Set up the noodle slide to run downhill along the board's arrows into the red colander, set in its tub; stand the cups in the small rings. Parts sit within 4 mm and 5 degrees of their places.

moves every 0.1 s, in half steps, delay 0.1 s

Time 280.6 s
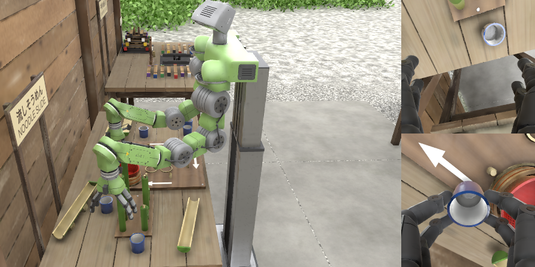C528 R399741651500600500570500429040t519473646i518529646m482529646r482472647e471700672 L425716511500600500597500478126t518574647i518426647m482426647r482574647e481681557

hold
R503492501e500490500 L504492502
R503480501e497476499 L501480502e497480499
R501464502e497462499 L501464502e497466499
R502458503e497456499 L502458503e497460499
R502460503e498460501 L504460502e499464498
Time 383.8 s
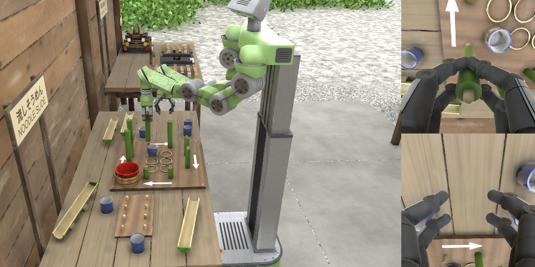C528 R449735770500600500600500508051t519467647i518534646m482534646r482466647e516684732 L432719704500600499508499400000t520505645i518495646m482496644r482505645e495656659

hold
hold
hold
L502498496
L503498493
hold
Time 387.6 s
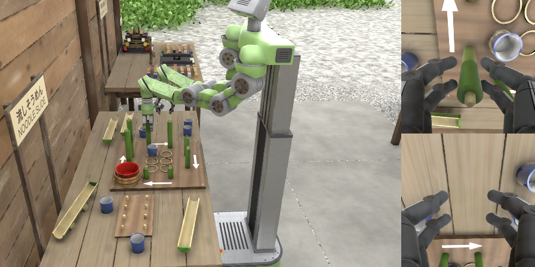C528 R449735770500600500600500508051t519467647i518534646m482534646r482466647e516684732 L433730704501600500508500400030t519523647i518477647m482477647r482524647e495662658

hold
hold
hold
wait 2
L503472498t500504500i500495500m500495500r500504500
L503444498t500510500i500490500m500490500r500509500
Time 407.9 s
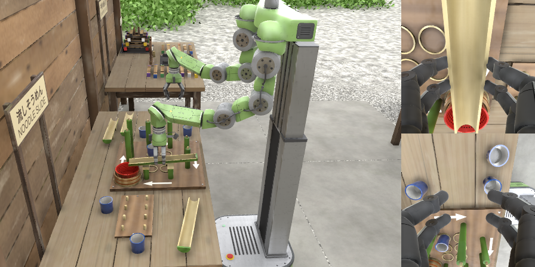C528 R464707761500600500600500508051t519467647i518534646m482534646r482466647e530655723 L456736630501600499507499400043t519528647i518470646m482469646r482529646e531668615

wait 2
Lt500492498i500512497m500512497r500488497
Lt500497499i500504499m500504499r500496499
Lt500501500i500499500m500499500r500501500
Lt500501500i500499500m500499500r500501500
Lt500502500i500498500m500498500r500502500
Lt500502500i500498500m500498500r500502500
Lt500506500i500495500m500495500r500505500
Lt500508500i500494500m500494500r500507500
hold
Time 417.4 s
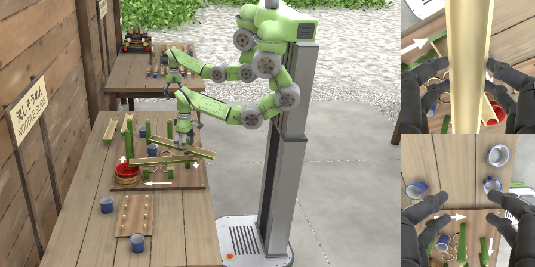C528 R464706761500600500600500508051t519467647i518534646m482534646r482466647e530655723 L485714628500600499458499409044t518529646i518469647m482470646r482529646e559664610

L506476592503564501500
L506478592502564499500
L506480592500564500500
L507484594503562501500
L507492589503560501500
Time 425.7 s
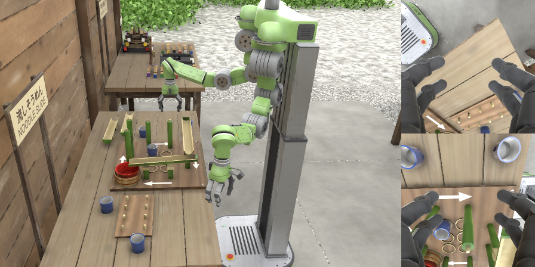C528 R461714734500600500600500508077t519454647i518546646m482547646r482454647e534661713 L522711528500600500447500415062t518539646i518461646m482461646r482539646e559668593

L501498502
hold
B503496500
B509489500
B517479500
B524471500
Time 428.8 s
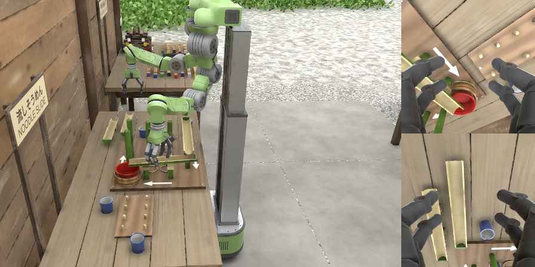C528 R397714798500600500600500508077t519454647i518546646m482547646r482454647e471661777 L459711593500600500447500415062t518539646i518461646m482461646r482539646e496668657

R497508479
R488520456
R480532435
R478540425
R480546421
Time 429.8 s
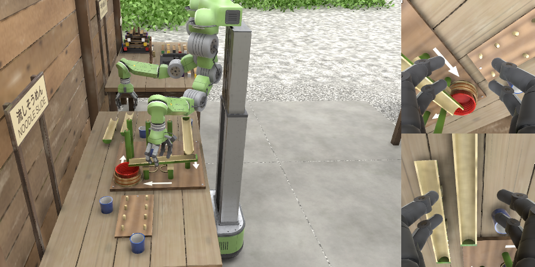C528 R391730774500600501600499508077t519454647i518546646m482547646r482454647e467668771 L459711593500600500447500415062t518539646i518461646m482461646r482539646e496668657

R503524501
hold
hold
hold
R500528500t500503500i500497500m500497500r500503500
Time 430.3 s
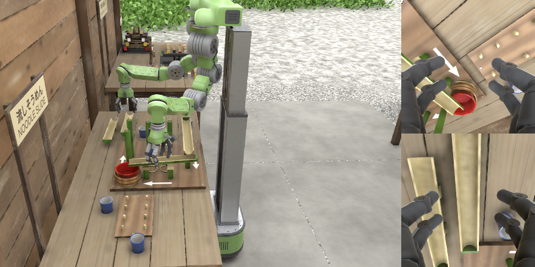C528 R390736773500600500600500508077t519454647i518546646m482547646r482454647e467669771 L459711593500600500447500415062t518539646i518461646m482461646r482539646e496668657

R500560500t500505500i500495500m500495500r500505500
R503576501i500495500m500495500r500505500
R503568501t500505500i500495500m500495500r500505500
R503554501t500505500i500495500m500495500r500505500
R503540501t500505500i500495500m500495500r500505500
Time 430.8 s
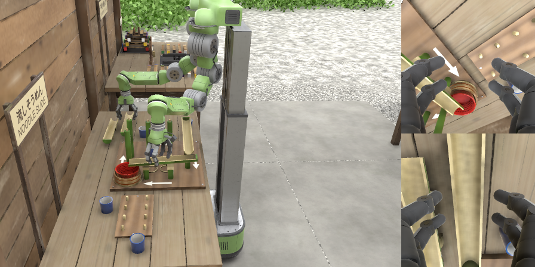C528 R390748773500600500600500508068t519458647i518542646m482542646r482458647e466673771 L459711593500600500447500415062t518539646i518461646m482461646r482539646e496668657

R501520502t500505500i500495500m500495500r500505500
Rt500505500i500495500m500495500r500505500
R503500501t500505500i500495500m500495500r500505500
Rt500505500i500495500m500495500r500505500
Rt500505500i500495500m500495500r500505500
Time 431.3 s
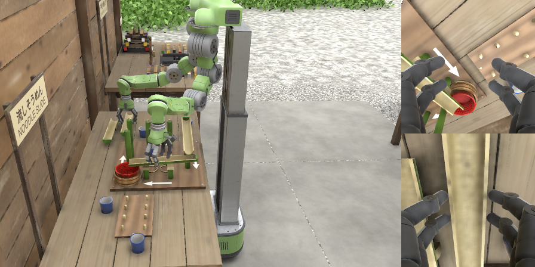C528 R390755773500600500600500508052t519467647i518534646m482535646r482466647e465674771 L459711593500600500447500415062t518539646i518461646m482461646r482539646e496668657

Rt500505500i500495500m500495500r500505500
Rt499500500i500501500m500495500r500505500
Rt500503499i500497499m500497499r500503499
Rt500507498i500490498m500491498r500509498
Rt500511497i500484496m500485496r500514496
Rt500511497i500484496m500484496r500515496
hold
Ri500485497
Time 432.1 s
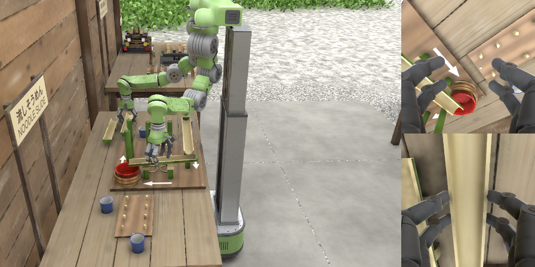C528 R390755773500600500600500508044t519471646i518531646m482530646r482471646e465674771 L459711593500600500447500415062t518539646i518461646m482461646r482539646e496668657

hold
R500498500
R498498501
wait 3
R504472500
R507444496500504500500
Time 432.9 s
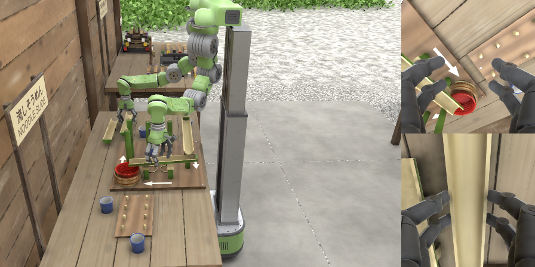C528 R390755773500600500600500508044t519471646i518531646m482530646r482471646e465674771 L459711593500600500447500415062t518539646i518461646m482461646r482539646e496668657

R516426481500514500500
R529422464499524498500
R545420447499534498500
R552422436500542500500
R557428428500546500500
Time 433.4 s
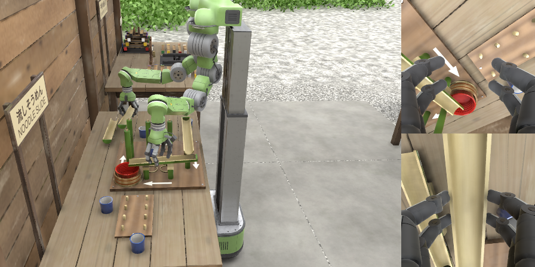C528 R395738766500600500600500493044t519471646i518531646m482530646r482471646e473672769 L459711593500600500447500415062t518539646i518461646m482461646r482539646e496668657

R561432426499548498500
R562434425499550498500
R563436422499552498500
R562438421499552498500
R563440422498552497500
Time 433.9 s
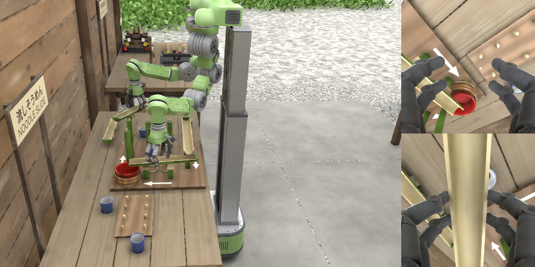C528 R410720747499600501588501452044t519471646i518531646m482530646r482471646e485670767 L459711593500600500447500415062t518539646i518461646m482461646r482539646e496668657

R565440421498552497500e519482496
R565442421499554498500
R565442419499554498500
R565444419499554498500
R565448421499552498500
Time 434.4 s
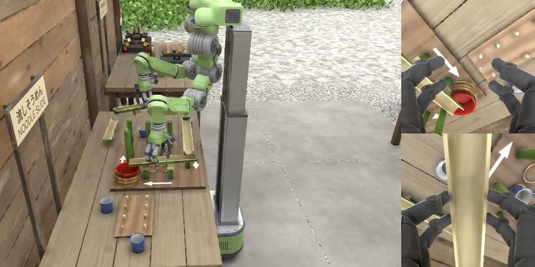C528 R426705727499600501557501418044t519471646i518531646m482530646r482471646e489666765 L459712593500600500447501415062t518539646i518461646m482461646r482539646e496668657

R564456424499550498500
R558466430499546498500
R551478441499540498500
R539498456497530499500e502486492 Le500502500
R526514470497522499500e504502495
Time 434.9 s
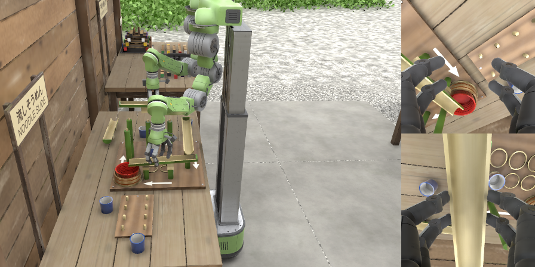C528 R440696710500600501521501402044t519471646i518531646m482530646r482471646e489661762 L459711593500600500447500415062t518539646i518461646m482461646r482539646e496668657

R515530486e503512501
R507534496500504500500e505516504
R503526501e505510504
hold
hold
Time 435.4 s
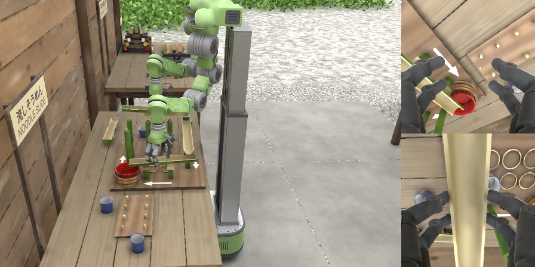C528 R444702704500600501508501400044t519471646i518531646m482530646r482471646e490662761 L459711593500600500447500415062t518539646i518461646m482461646r482539646e496669657

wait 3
R502500503
hold
hold
R502498503
hold
hold
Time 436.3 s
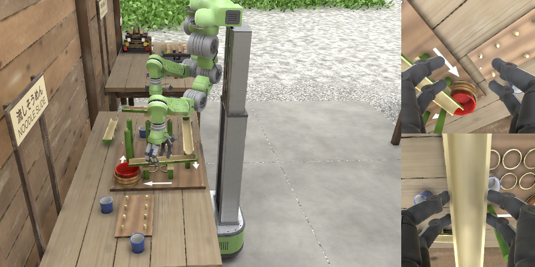C528 R444702704500600501508501400044t519471646i518531646m482530646r482471646e490662762 L459711593500600500447500415062t518539646i518461646m482461646r482539646e496668657

R503506505498500501500
R506516506498498501500
R506518506
R504516502
R501516502
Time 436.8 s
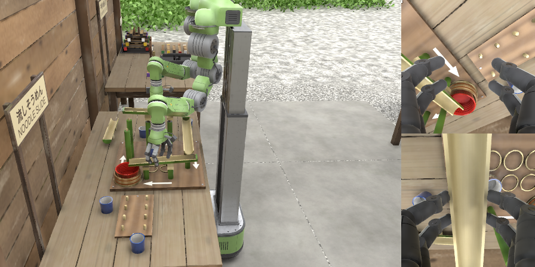C528 R445705705500600500509500400044t519471646i518531646m482530646r482471646e491664763 L459711593500600500447500415062t518539646i518461646m482461646r482539646e496668657

R501516502
R501512502
R501508502
hold
hold
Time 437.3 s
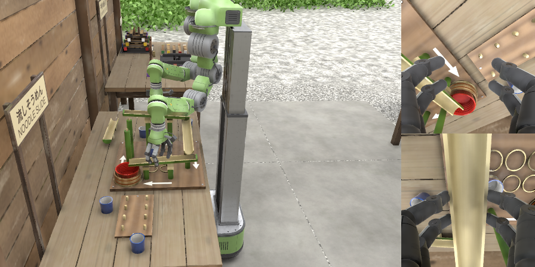C528 R445709705500600500509500400044t519471646i518531646m482530646r482471646e491667763 L459711593500600500447500415062t518539646i518461646m482461646r482539646e496668657

R502500503t500508499i499489498m499489498r499511498
Rt500503499i500496499m500496499r500504499
Rt500499500i500501500m500501500r500499500
Rt500499500i500501500m500501500r500499500
Rt500498500i500502500m500502500r500498500
Rt500498500i500502500m500502500r500498500
Rt500494500i500505500m500505500r500494500
Rt500493500i500506500m500506500r500493500
hold
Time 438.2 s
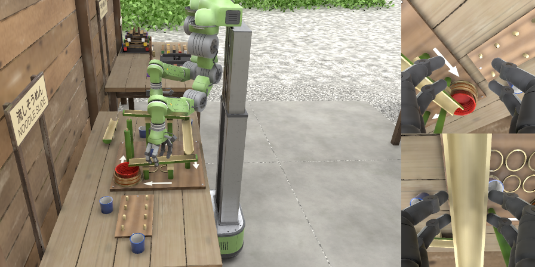C528 R445709705500600500509500400052t519467646i518534646m482534646r482467646e491667763 L459711593500600500447500415062t518539646i518461646m482461646r482539646e496668657

Rm500503500
hold
hold
R501476502
R499452503
R492446510500494500500
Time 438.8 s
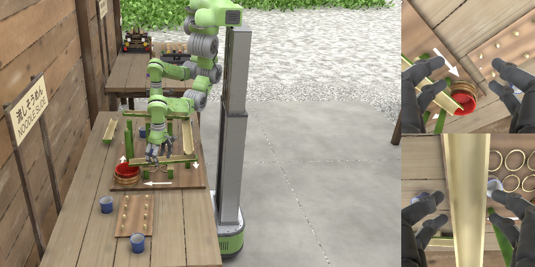C528 R445707705500600500509500400062t519461646i518539646m482538646r482462646e491666763 L459711593500600500447500415062t518539646i518461646m482461646r482539646e496669657

R483456518500488500500
R462466530500476500500
R444478543500466500500
R425490554501456502500
R415502561501450502500
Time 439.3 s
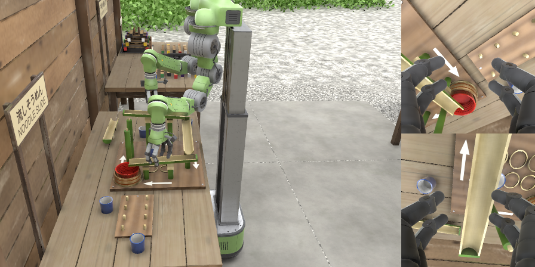C528 R437697710500600499525499403062t519461646i518539646m482538646r482462646e489658762 L459711593500600500447500415062t518539646i518461646m482461646r482539646e496668657

R411510561501446502500
R411520561501446502500
R410526559501446502500
R410532556501446502500
R411536554501446502500
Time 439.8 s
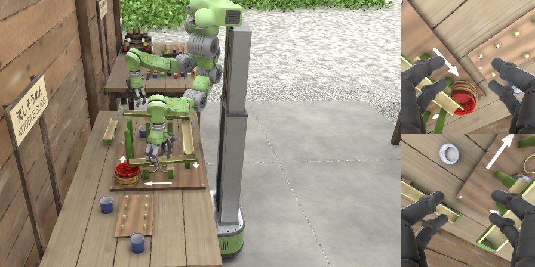C528 R412701726501600500569499427062t519461646i518539646m482538646r482462646e480656761 L459711593500600500447500415062t518539646i518461646m482461646r482539646e496668657

R411542554499446503500
R413544553499446503500
R414546552499448503500
R415550549499448503500
R417554548499450503500
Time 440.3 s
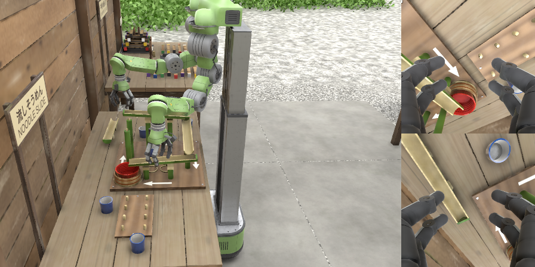C528 R390713739501600500594499467062t519461646i518539646m482538646r482462646e465656760 L459711593500600500447500415062t518539646i518461646m482461646r482539646e496669657

R422558545499452503500
R429562541499456503500
R444564531500464504500
R460562522500474504500
R478556511
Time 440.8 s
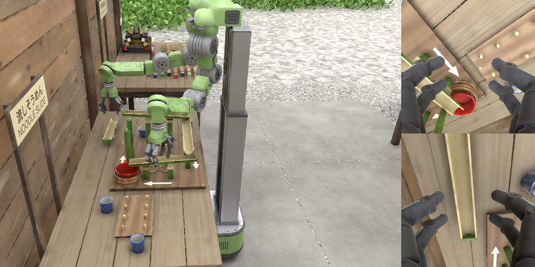C528 R372728749501600500600499504062t519461646i518539646m482538646r482462646e447655762 L459711593500600500447500415062t518539646i518461646m482461646r482539646e496669657

R493544504499496503500
R503526501
R503510501
R502500499501500502500
hold
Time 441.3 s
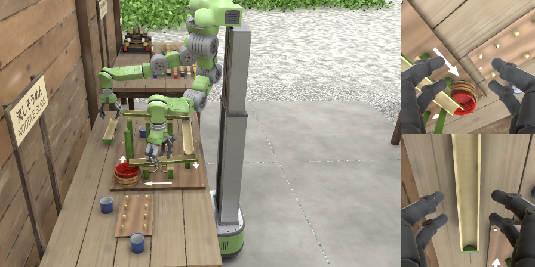C528 R370736750500600500600500508062t519461646i518539646m482538646r482462646e444657762 L459711593500600500447500415062t518539646i518461646m482461646r482539646e496668657

hold
R501530502t500501500i500499500m500499500r500501500
R503562501
R504576502
R503568501
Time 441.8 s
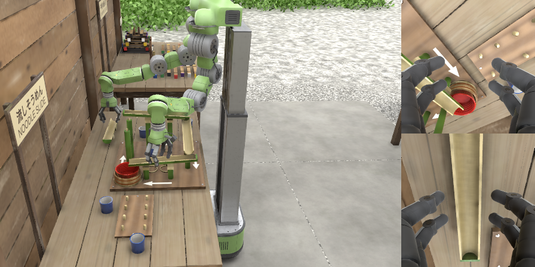C528 R370744750501600500600499508061t519462646i518538646m482538646r482462646e443659762 L459711593500600500447500415062t518539646i518461646m482461646r482539646e496669657

R501554502
R503540501
R503520501
R503506501
hold
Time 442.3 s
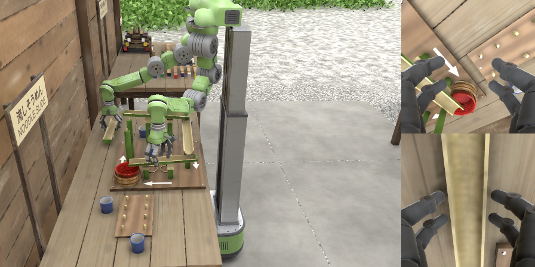C528 R370755750500600500600500508061t519462646i518538646m482538646r482462646e439661761 L459711593500600500447500415062t518539646i518461646m482461646r482539646e496668657

hold
Rt500506500i500495500m500495500r500505500
Rt500511500i500489500m500489500r500511500
Rt500512500i500488500m500488500r500512500
Rt500512500i500488500m500488500r500512500
Rt500502500i500498500m500498500r500502500
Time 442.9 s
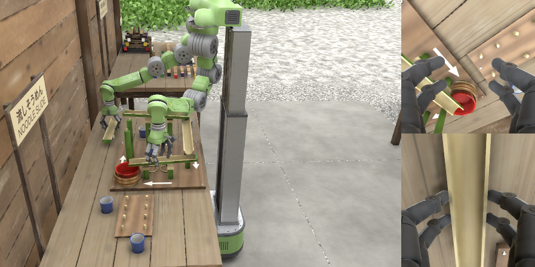C528 R370755750500600500600500508047t519469647i518532646m482531646r482469646e439661761 L459711593500600500447500415062t518539646i518461646m482461646r482539646e496668657

Rt500505498i500491498m500491498r500507498
Rt500509497i500485496m500485496r500513496
Rt500511497i500484496m500484496r500515496
Rt500511497m500485496
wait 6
R502468499
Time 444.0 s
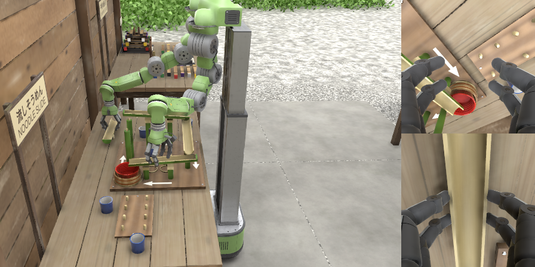C528 R370755750500600500600500508044t519471647i518530646m482530647r482471647e439661761 L459711593500600500447500415062t518539646i518461646m482461646r482539646e496668657

R503438493
R506414475
R514406457
R517400439500498500500
R518404429e511466472 Le499502498
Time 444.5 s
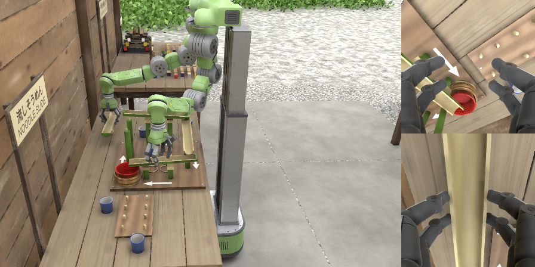C528 R371740745499600500600500508044t519471647i518530646m482530647r482471647e445659760 L459711593500600500447500415062t518539646i518461646m482461646r482539646e496668657

R520408420499498498500
R520412418
R524416416499498498500
R527418416
R530420414500496500500
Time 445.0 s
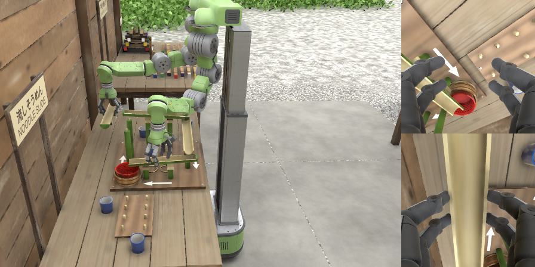C528 R375719727500600500600500509044t519471647i518530646m482530647r482471647e448652752 L459712593500600500447501415062t518539646i518461646m482461646r482539646e496669657

R534422414
R541426412499496498500
R545430412499496498500
R551434413
R553438414500498500500
